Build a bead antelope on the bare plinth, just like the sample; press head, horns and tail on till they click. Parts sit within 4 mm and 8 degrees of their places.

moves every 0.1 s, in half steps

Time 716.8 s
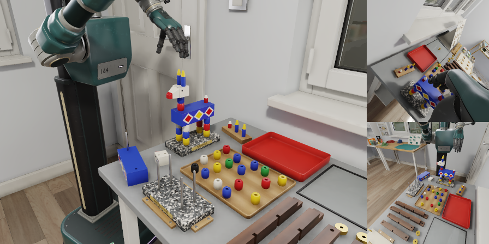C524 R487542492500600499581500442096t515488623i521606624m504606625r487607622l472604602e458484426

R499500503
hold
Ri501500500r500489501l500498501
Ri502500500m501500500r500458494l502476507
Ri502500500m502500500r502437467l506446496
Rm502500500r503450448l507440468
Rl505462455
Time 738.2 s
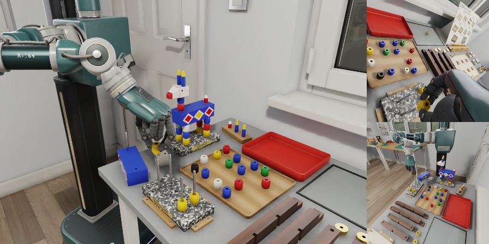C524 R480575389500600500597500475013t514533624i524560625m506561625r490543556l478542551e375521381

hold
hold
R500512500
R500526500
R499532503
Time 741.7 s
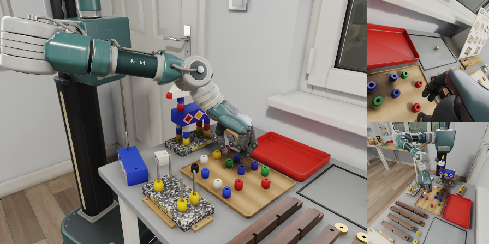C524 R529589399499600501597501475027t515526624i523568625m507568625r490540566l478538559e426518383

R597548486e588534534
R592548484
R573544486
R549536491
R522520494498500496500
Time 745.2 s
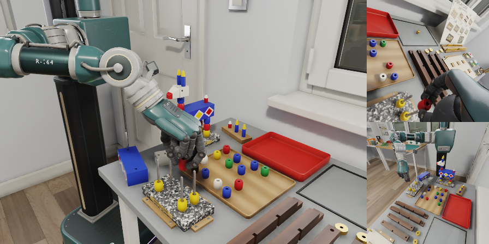C524 R494577372500600501597500475014t515532624i523561625m506561625r490542556l478542551e390519378

R490500498
hold
hold
R498514501
R499526498
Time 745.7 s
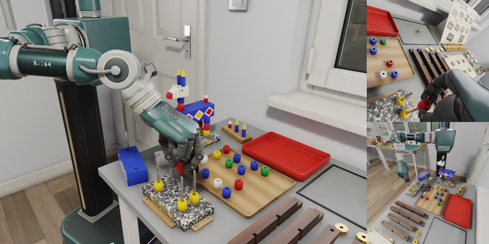C524 R494579371500600501597500475014t515532624i523561625m506561625r490542556l478542551e389520378

R499534498
R501532502499500498500
R500548504
R499562503t500509498i500496499m500495498r500501500e510516498
R501568502t500503499i500499499m500498499r500501500e514512498
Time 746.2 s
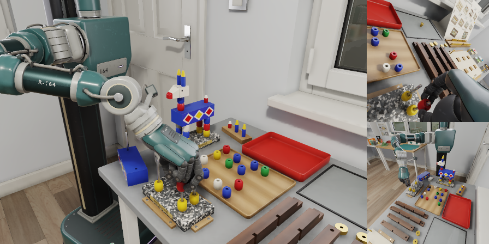C524 R494591371500600501597500475015t515531624i523561625m506561625r490543556l478542551e390523378

R501556502t500499500i500501500m500501500r500499500e514514498
R499534503t500499500i500502500m500501500r500499500
Rt500499500i500502500m500502500
Rt500498500i500503500m500502500
Rt500496500i500504500m500504500
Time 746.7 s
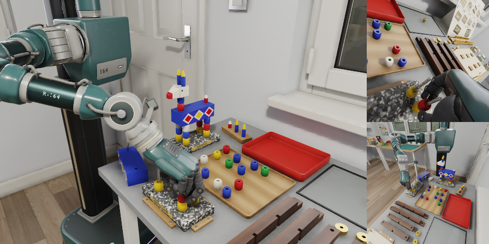C524 R494597371500600500597500475021t515529624i523565625m506564626r490542556l478542551e391525378

Rt500497500m500505500r500500502l500499501
Rr500500504l500498504
R499486503i500501500r500499503l501497504
R499464503r500499506l501499505
R500444504500490500500
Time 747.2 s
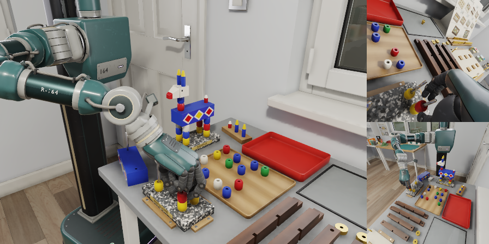C524 R494593371500600501597500476027t515526624i523567625m506568626r490541562l479539556e391524378

R499434507498474501500r500499504l500500503
R500432509498464501500r500500502l500499502
R502432514500460500500r500500502l500500502
R503436525500460500500
R504444538500460500500
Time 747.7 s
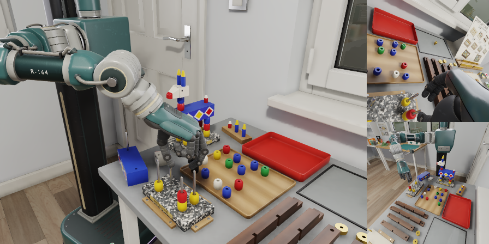C524 R494576374500600500600500507027t515526624i523568625m506568626r490540566l478539559e389522378

R506458550498460501500e513488500
R508476560500458500500e520492500
R506496566500460500500
R507512567500460500500
R508522565500460500500
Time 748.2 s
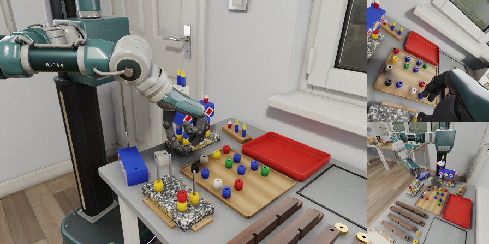C524 R496574389500600500591500542027t515526624i523568625m506568626r490540566l478539559e394521378

R511526563500460500500
R513530562500460500500
R517530560500460500500e548514500
R522532558500460500500e554514502
R526532556500460500500e562514505
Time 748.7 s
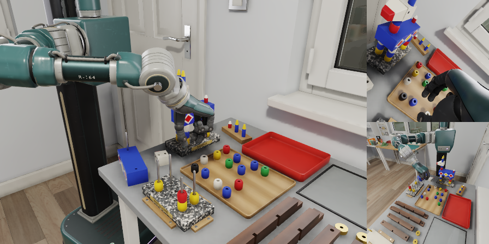C524 R501582404500600500570500571027t515526624i523568625m506568626r490540566l478539559e405524378

R528532555500460500500
R530530555500460500500
R533530553500460500500
R535530552500460500500
R536530549498462501500
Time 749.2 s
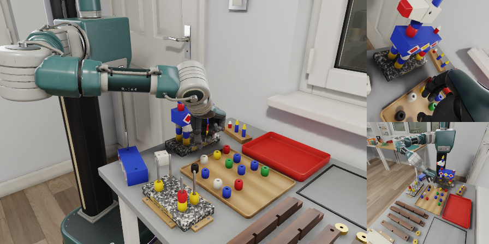C524 R509590417500600500541500591027t515526624i523568625m506568626r490540566l478539559e422530381

R538530549497462499500e579518528
R538530549499460498500e574518532
R538532549500460500500e579522538
R535532543500462500500
R530534537500466500500
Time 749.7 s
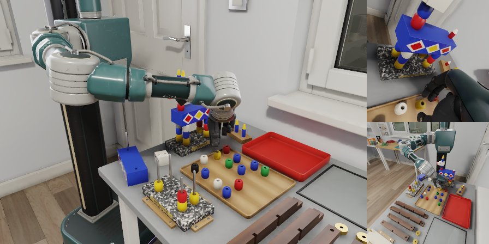C524 R519598428500600500507500600027t515526624i523568625m506568626r490540566l478539559e441535389

R518524525499476498500
R509514514
hold
R499498503500500500500
hold
hold
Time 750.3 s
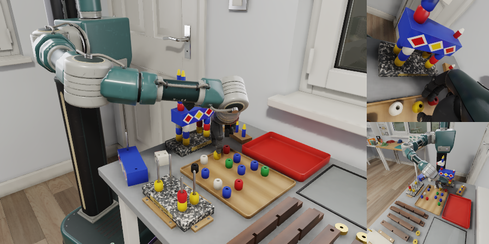C524 R521600430500600500500500600027t515526624i523568625m506568626r490540566l478539559e446538393

R499512503498498501500
R498522505t500502500i500498500m500496499
R498530505t500504500i500496500m500494499
R499526503i500496500m500495500
R499516503t500504500i500496500m500496500
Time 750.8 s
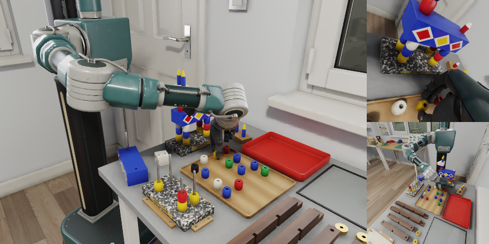C524 R521605430500600499498501600019t515529624i523564625m506563625r490540566l478539559e447540394

Rt500503500i500496500m500497500
Rt500503500
Rt500503499i500499499
Rt501508498i499497499m500497499r500500497l501500498
Rt501512496i499495498m500495497
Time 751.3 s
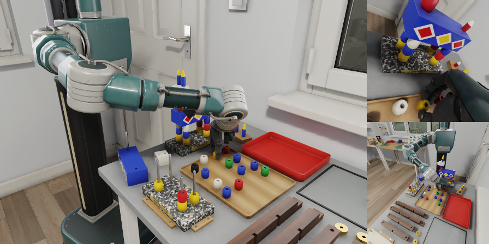C524 R521606430500600499499501600016t515531624i524562625m506561625r490540565l479539559e447541394

R498496501r500500497l501500497
R498482501t501512497i499493498m499494498r500500497
R494466496l500500498e497480495
R479452479t501512497r500500497l500500498e476470482
R460448461t501512496i499493498m500494498r500500497l500501498e458470471
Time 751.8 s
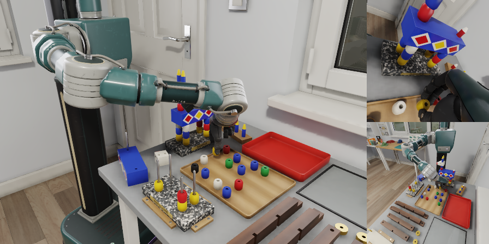C524 R519600429500600499499501600014t515532624i523562625m506560625r490540561l479540555e445537392

R447446443l500501498e446474465
R440448437r500501497l500501498e438474465
R439448434e434476467
R439448434e439478473
R438452432r499501499l500501499e436480477
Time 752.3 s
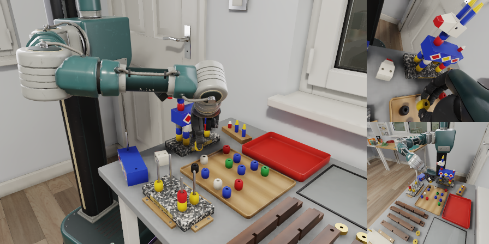C524 R504587412500600500499500600014t515533624i524562625m506560625r491541557l479541552e429530383

R439450434e438480480
R437452434e441486483
R440454437r500501499l500500499e448488487
R452470449500500500500e456488491
R467484467
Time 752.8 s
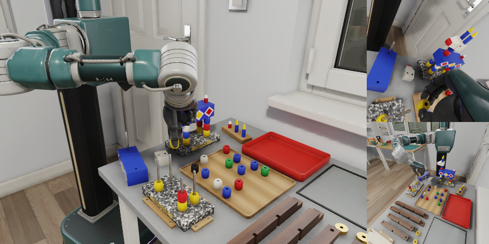C524 R489576396501600500499500600014t515533624i524562625m506560625r490542556l478542551e414526379

R484496483
hold
hold
hold
hold
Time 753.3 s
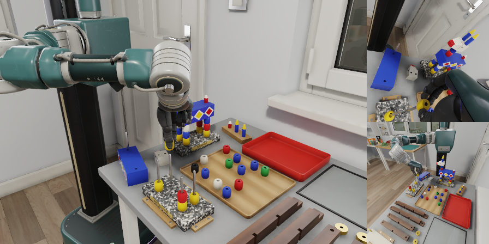C524 R487576393500600500499500600014t515533624i524562625m506560625r490543556l478542551e412526379

R498512505
R499524507
R500530504
R500530504
R499540503
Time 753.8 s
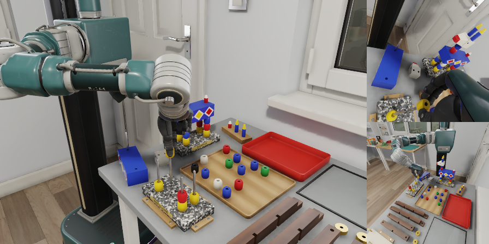C524 R487582394500600500499500600014t515533624i524562625m506560625r490543556l478542551e412528378

R499556503
R501570502e507526501
R501576502t500509497i499494498m500496498e510530502
R499566503t500503499i500498499m500499499e505526502
R499552503t500499500i500501500m500501500e505522502
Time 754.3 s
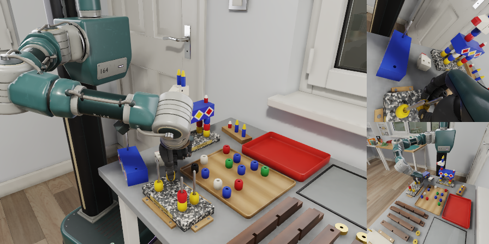C524 R487599394500600500499500600015t515531624i524562625m506561625r490543556l478542551e413535379

R499528503t500499500i500502500m500501500
Rt500499500i500502500m500502500
Rt500498500i500503500m500503500
Rt500496500i500504500m500504500
Rt500497500i500502500m500505500r500499502l500499501
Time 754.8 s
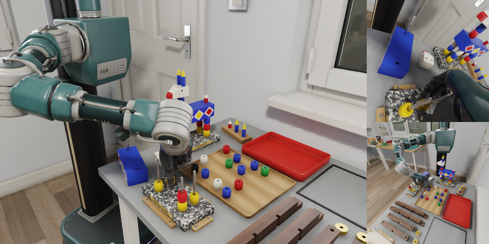C524 R487602394500600500499500600023t515528624i524567625m506565625r490543556l478542551e414536379

R499496503t500498500i500501500r500499504l500499504
R499480503t500499500r500497505l500499503
R503464505i500501500r500499506l501499505
R519462513
R538474524r500501503l500500503
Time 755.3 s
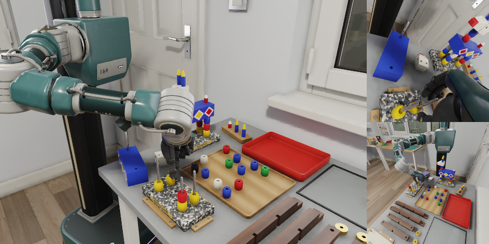C524 R489596395500600500499500600026t515527624i524568625m506568625r490540563l478540557e414534379

R564486539r500500502l500500502
R581496551r500500502e579498523
R586504562e586502529
R581504566500500500500r500500501l501500501e581506533
R576506573e576512535
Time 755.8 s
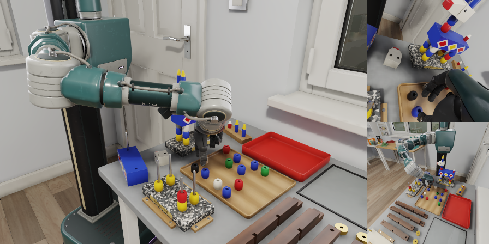C524 R508596407500600500498500600026t515527624i524568625m506568625r490541565l478540559e433535385

R571504577e573506539
R564506585l500499501e567508540
R557504590e562506540
R548508595e551508538
R542508591e551508538
